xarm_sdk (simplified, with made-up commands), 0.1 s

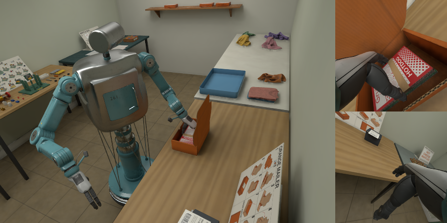R 507 -361 862, 5 16 -99, 100 0 5, 96, tips 16 -20 119, 21 113 120, 4 114 121. L 418 293 800, -6 2 -100, -88 -48 4, 96, tips 16 8 124, 20 -110 121, 3 -110 122. Base. Camera 1238 -369 1686, -71 44 -55, 57 81 -9
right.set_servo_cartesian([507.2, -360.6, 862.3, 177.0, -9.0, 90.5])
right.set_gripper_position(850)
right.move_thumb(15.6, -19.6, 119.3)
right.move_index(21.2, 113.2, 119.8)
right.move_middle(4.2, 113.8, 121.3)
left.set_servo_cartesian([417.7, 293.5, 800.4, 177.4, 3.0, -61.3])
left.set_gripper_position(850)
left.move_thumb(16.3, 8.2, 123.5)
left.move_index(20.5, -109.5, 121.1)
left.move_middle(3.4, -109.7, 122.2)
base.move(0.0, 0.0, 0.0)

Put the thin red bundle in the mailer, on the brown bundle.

right.set_servo_cartesian([508.0, -360.0, 862.5, 177.0, -8.9, 90.5])
right.move_thumb(14.7, -19.2, 119.4)
right.move_index(21.2, 112.7, 120.1)
right.move_middle(4.2, 113.5, 121.2)
left.set_servo_cartesian([419.2, 294.0, 800.2, 177.5, 3.0, -61.3])
left.set_gripper_position(774)
left.move_thumb(16.3, -18.7, 124.5)
left.move_index(20.2, -88.3, 125.3)
left.move_middle(4.3, -97.8, 124.2)
